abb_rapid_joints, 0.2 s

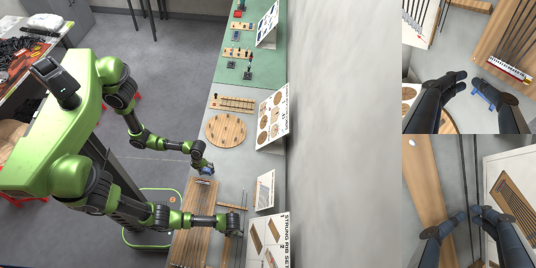R joints 0 19 66 2 -95 11, 626 -231 830, 49 -10 -87, 85 -16 50, 9, tips 0 -14 146, 12 12 147, -12 12 147. L joints -14 -7 108 13 -104 23, 470 107 897, 54 -8 -84, -83 -20 -52, 8, tips 0 13 145, 12 -12 146, -12 -12 146. Torso joints 729. Base. Camera 474 -470 2178, -4 55 -83, 100 2 -3
T_ROB_R: MoveAbsJ [0.0,18.9,66.0,1.6,-94.7,10.7], vmax, fine, tool0;
T_ROB_R: g_MoveTo 9.3;
T_ROB_R: Set_thumb [0.0,-14.0,145.8];
T_ROB_R: Set_index [11.5,12.5,147.0];
T_ROB_R: Set_middle [-11.5,12.4,147.0];
T_ROB_L: MoveAbsJ [-14.1,-7.0,107.7,12.7,-104.2,23.4], vmax, fine, tool0;
T_ROB_L: g_MoveTo 8.0;
T_ROB_L: Set_thumb [0.0,13.3,145.3];
T_ROB_L: Set_index [11.5,-11.8,146.3];
T_ROB_L: Set_middle [-11.5,-11.8,146.3];
Set_torso [729.0];
Set_base [0.0,0.0,0.0];

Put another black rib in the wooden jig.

T_ROB_R: MoveAbsJ [0.1,18.8,66.1,1.6,-94.8,10.6], vmax, fine, tool0;
T_ROB_R: g_MoveTo 2.6;
T_ROB_R: Set_thumb [0.0,-8.0,145.8];
T_ROB_R: Set_index [11.5,6.5,147.0];
T_ROB_R: Set_middle [-11.5,6.4,147.0];
T_ROB_L: g_MoveTo 8.8;
T_ROB_L: Set_thumb [0.0,14.0,145.8];
T_ROB_L: Set_index [11.5,-12.1,146.4];
T_ROB_L: Set_middle [-11.5,-12.1,146.4];
Set_base [0.0,-0.1,0.0];
